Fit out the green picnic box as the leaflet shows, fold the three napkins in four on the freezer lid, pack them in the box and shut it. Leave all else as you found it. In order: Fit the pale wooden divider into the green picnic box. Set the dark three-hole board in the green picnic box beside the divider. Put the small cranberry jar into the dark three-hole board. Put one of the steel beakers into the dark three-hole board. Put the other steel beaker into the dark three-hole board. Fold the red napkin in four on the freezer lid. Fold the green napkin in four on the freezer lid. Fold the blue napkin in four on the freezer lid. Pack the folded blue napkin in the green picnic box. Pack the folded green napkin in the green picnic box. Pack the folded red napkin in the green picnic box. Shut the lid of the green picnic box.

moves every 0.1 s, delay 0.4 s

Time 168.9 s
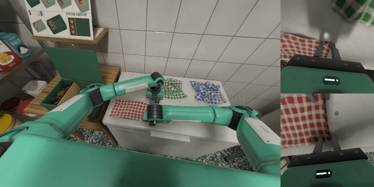C551 R521659325502597524599501487031e611604303 L523660354496597476599500487025e440606332 E509552

R501500499500500500497
L500499500500500500497
R500501499500500499497 L500500500
L500500499500500500497
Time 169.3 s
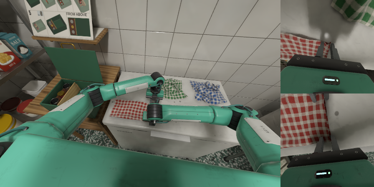C551 R521659325503597524599501487025e611604304 L523660354496597476599501487022e440606332 E509552

R500500499500500500497
L499500499500500500497
R500501499500500500497
L500499499500500500497
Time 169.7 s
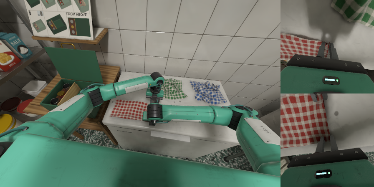C551 R521659325503597524599500487019e611603304 L523660354497597476599500487016e440606332 E509552

R499501499500500500497
L500500499500500500497
hold
hold
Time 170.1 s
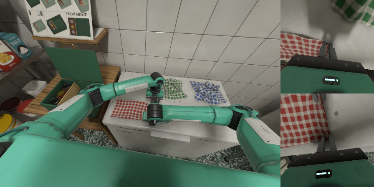C550 R521659325503597524599501487014e611604303 L523660354497597476599500487005e440606332 E509552

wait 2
R500501499500500499496 L499499499500500500505
hold
R500501500500500500497
hold
R500501499
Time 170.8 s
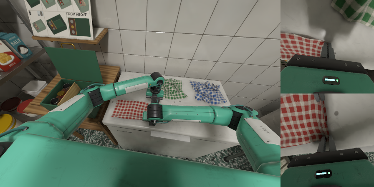C550 R521659325502597524599501487012e611604304 L523660354497597476599500487002e440606332 E509552

L500500500
hold
hold
R498495499 L498494499
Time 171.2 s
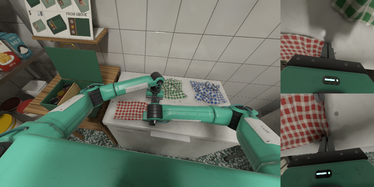C550 R521659325503597524599500487007e611603304 L523660354497597476599500487002e440606332 E509552

R497490499 L496488499
R496487500 L496486500
R496486499 L496487500
R496486499500500500497 L496486499
R497488500 L496487499
R498492499 L497492500
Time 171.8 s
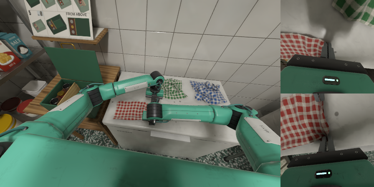C551 R520657324503597524599500487006e610603304 L522658354497597476599500487002e439605332 E509552

R499497499500500500505
hold
hold
hold
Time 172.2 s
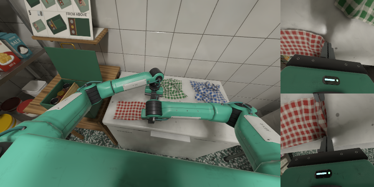C551 R519652325503597524599500487002e609601306 L521652354497597476599500487002e437603334 E509552

L500499499
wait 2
R492487500 L492487500
R484476501 L484475501e484481509
R480472501 L480471502e480473512
R481472502 L480472502e480471511
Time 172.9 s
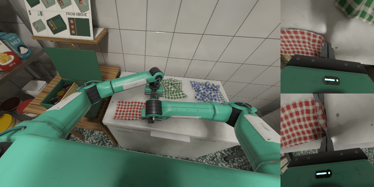C551 R519651325503597524599500487002e609601306 L521652354497597476599500487002e437603334 E509552

R482472502e481482517 L482472502e481471510
R483472502e482470521 L482471502500499500500e481470509
R487473503500495498500e486468519 L481473503500495499500e478477504
R490474505500491497500e490467516 L481474504500491497500
